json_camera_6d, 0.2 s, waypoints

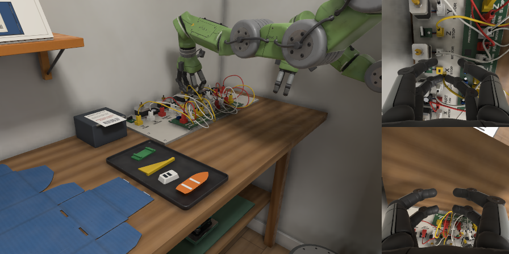R 339 -125 1094, -19 90 40, -37 31 -88, 27, tips 19 -22 131, 18 21 130, -18 21 130, -18 -21 130. L -1 -146 1133, 6 78 62, 75 38 -54, 38, tips 19 31 146, 18 -23 146, -18 -10 144, -18 6 143. Base. Camera 416, 1 -91 -41
{"right": {"position": [0.339, -0.125, 1.094], "rotation": [0.912, 0.308, -0.272, -0.367, 0.310, -0.877], "gripper": 0.027, "thumb": [0.019, -0.022, 0.131], "index": [0.018, 0.021, 0.130], "middle": [-0.018, 0.021, 0.130], "ring": [-0.018, -0.021, 0.130]}, "left": {"position": [-0.001, -0.146, 1.133], "rotation": [0.658, -0.498, 0.564, 0.751, 0.378, -0.542], "gripper": 0.038, "thumb": [0.019, 0.031, 0.146], "index": [0.018, -0.023, 0.146], "middle": [-0.018, -0.010, 0.144], "ring": [-0.018, 0.006, 0.143]}, "base": [0.000, 0.000, 0.000]}

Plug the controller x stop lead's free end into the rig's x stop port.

{"right": {"position": [0.339, -0.125, 1.093], "rotation": [0.912, 0.306, -0.272, -0.366, 0.309, -0.878], "gripper": 0.027, "thumb": [0.019, -0.022, 0.130], "index": [0.018, 0.022, 0.130], "middle": [-0.018, 0.021, 0.130], "ring": [-0.018, -0.020, 0.130]}, "left": {"position": [-0.001, -0.145, 1.133], "rotation": [0.658, -0.498, 0.565, 0.751, 0.379, -0.541], "gripper": 0.038, "thumb": [0.019, 0.031, 0.146], "index": [0.018, -0.023, 0.146], "middle": [-0.018, 0.007, 0.135], "ring": [-0.018, -0.012, 0.133]}, "base": [0.000, 0.000, 0.000]}
